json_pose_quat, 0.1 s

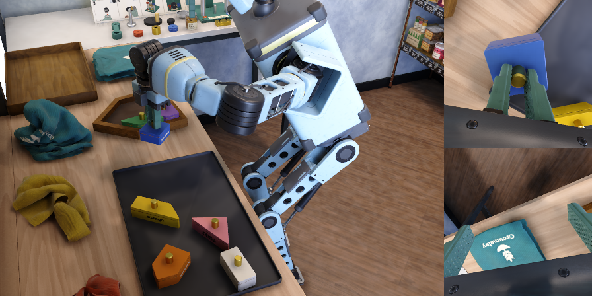R 324 -286 261, 0 0 -100, 0 100 0, 110. L 492 252 141, 0 1 -100, -56 83 1, 16. Base. Camera 495 1389 909, -14 -78 -61, -99 17 1
{"right": {"position": [0.324, -0.286, 0.261], "rotation": [0.000, 0.000, 1.000, -0.001], "gripper": 0.110}, "left": {"position": [0.492, 0.252, 0.141], "rotation": [0.000, -0.292, 0.956, 0.004], "gripper": 0.016}, "base": [0.000, 0.000, 0.000]}

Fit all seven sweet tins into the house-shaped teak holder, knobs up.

{"right": {"rotation": [0.000, 0.000, 1.000, 0.000]}, "left": {"position": [0.523, 0.198, 0.142], "rotation": [0.003, -0.306, 0.952, 0.000], "gripper": 0.012}}
